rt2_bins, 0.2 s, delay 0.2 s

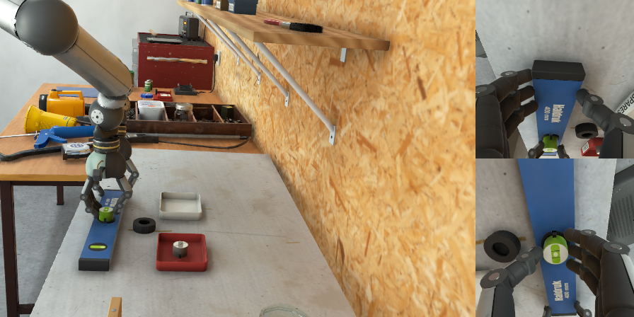R 428 -296 795, 1 1 -100, -93 38 -1, 30, tips 0 -24 145, 23 21 146, 0 24 147, -23 22 146. L 486 -133 773, -9 -28 -96, 94 -35 2, 53, tips 0 37 145, 23 -35 146, 0 -33 146, -23 -29 145. Base. Camera 147 -1470 1320, 45 84 -30, 89 -45 8

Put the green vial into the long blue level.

0 128 128 127 128 128 124 224 128 128 128 128 128 128 128 128 128 128 128 128 128 128 128 128 128 128 179 128 128 128 128 128 128 128 128 128 128 128 128 128 128 128
